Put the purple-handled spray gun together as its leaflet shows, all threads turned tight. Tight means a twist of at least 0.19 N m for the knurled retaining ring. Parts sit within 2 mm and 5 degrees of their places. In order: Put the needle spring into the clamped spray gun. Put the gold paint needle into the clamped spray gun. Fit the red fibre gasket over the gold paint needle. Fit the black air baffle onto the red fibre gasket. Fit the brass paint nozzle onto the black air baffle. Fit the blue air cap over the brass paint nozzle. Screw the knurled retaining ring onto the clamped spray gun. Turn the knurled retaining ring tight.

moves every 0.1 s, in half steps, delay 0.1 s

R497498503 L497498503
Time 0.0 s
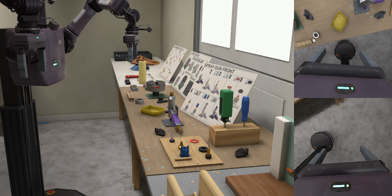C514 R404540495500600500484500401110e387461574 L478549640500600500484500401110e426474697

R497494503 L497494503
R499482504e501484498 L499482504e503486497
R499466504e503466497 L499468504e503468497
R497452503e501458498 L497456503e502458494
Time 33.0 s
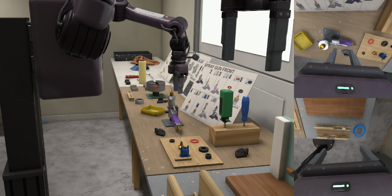C514 R538515373500600500529500404110e487435436 L533581581500600500529500404052e467488598

L523556417501500498500
L522558419
L521562422e558532456
L521564422e558532449
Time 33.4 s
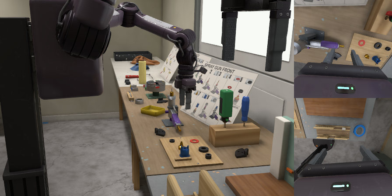C514 R537515373500600500529500404110e487436436 L539594563500600500529500404052e479495590

L522566425
L520566431
L515562444
L510554457
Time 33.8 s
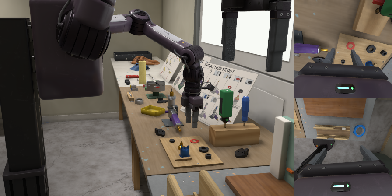C514 R538515372500600500529500404110e487436436 L544609547500600500529500404052e489504579

L505542476
L499526491
L498512499
hold
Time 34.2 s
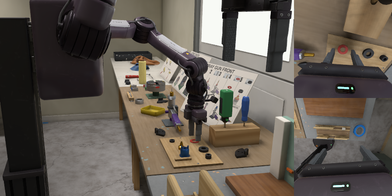C514 R538515372500600500529500404110e487436436 L545618542500600500529500404052e491509576

hold
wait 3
L497498503
L496498505
hold
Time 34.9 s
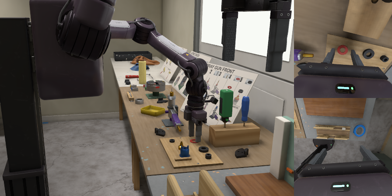C514 R538515372500600500529500404110e487436436 L545618542500600500529500404052e491509576

hold
hold
L498504499
L498510499
L497512501
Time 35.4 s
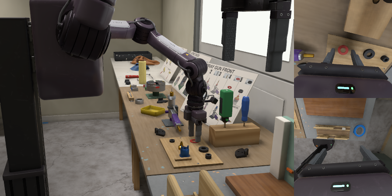C514 R538515372500600500529500404110e487436436 L545618542500600500529500404052e491510576

L497510501
L497506501
hold
hold
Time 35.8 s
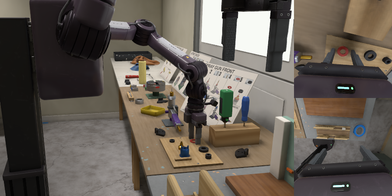C514 R538515372500600500529500404110e487436436 L545620542500600500529500404052e491511575

L497498501500500500480
hold
hold
hold
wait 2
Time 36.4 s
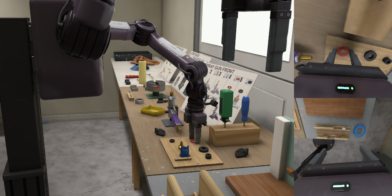C514 R538515372500600500529500404110e487436436 L545620542500600500529500404037e491511575

hold
hold
L497500501500500500494
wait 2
L497488503
L495474507e499480504
L491456524
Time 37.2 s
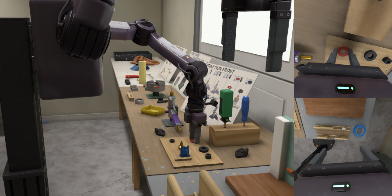C514 R538515372500600500529500404110e487436436 L545619543500600500529500404037e491508576

L484442543
L477430562
L472426575
L473428582e452452546
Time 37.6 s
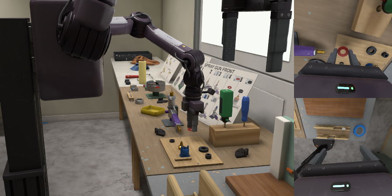C514 R538515372500600500529500404110e486436436 L542606553500600500529500404037e482499587

L473430582
L472432584
L471434583
L470436585
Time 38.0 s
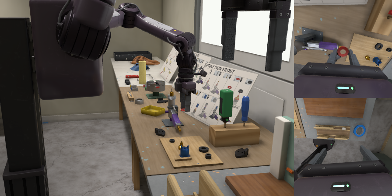C514 R538515373500600500529500404110e487436436 L536590571500600500529500404037e470491596

L470440589e452474525
L470444591e456478520
L470450591e459484517
L472464584e468488511
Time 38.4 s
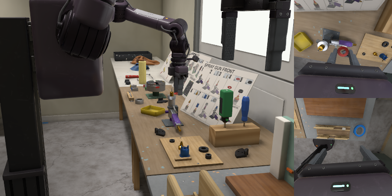C514 R537515373500600500529500404110e487436436 L530578591500600500529500404037e458486602

L476480570
L483506545
L491528522500500500500
L496534509
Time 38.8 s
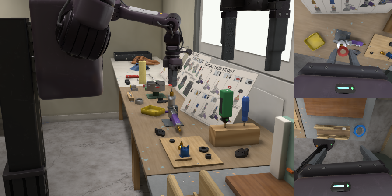C514 R537515373500600500529500404110e487436436 L526576604500600500529500404037e455487604

L497528501
L499514497
hold
hold
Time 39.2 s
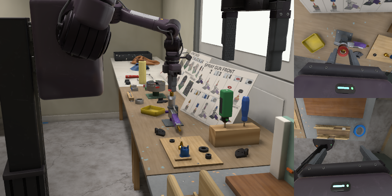C514 R538515373500600500529500404110e487436436 L526581605500600500529500404037e455489604

hold
hold
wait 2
L497500497
hold
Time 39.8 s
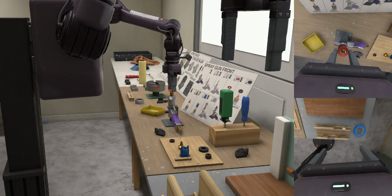C514 R537515373500600500529500404110e487436436 L526581605500600500529500404037e455489604

L499498497
hold
hold
L496500499
L496502499
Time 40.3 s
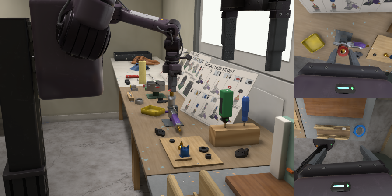C514 R537515373500600500529500404110e487436436 L526581605500600500529500404037e456489604

L498506499
L498508499
L498510499
L498510499
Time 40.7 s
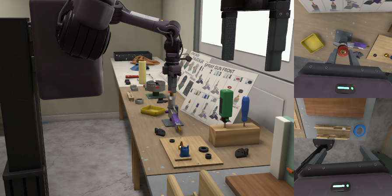C514 R537515373500600500529500404110e487436436 L526583605500600500529500404037e456489604

L498510499
L498510499
L498510499
L498510499
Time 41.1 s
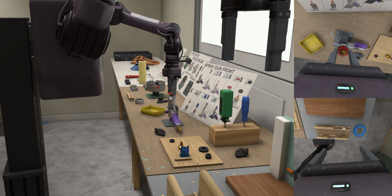C514 R537515373500600500529500404110e487436436 L526586605500600500529500404037e456491604

L498510499
L498508499
hold
hold
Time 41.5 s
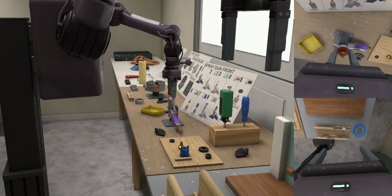C514 R537515373500600500529500404110e487436436 L526587605500600500529500404037e457491604

L498500499500500500515
hold
hold
hold
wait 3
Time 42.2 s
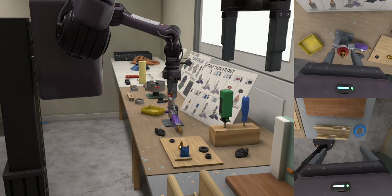C514 R538515373500600500529500404110e487436436 L527588605500600500529500404052e457491604

L497498497
hold
hold
L498488499
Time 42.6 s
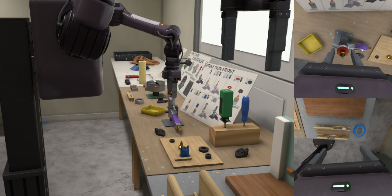C514 R537515373500600500529500404110e487436436 L526588605500600500529500404052e457491604

L499476497
L500458489e502478494
L502444477
L511446455
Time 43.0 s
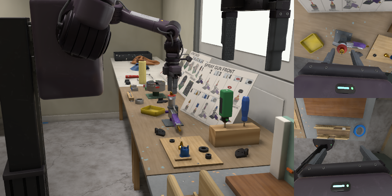C514 R537515373500600500529500404110e487435436 L527579602500600500529500404052e456487604

L517462432
L525482413
L526502403e546494475
L526518403e552500471
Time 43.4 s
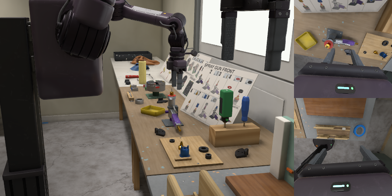C514 R537515373500600500529500404110e487436436 L532575585500600500529500404052e462485600

L526528405e555508467
L523536406e558516464
L524538409e560520461
L525542411e559524458
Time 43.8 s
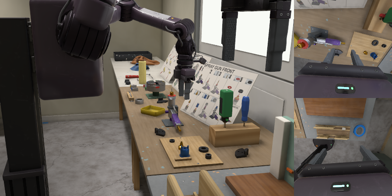C514 R537515373500600500529500404110e487436436 L538583564499600500529501404052e474488592

L523544410e559526452
L523548412
L523550417
L521552416
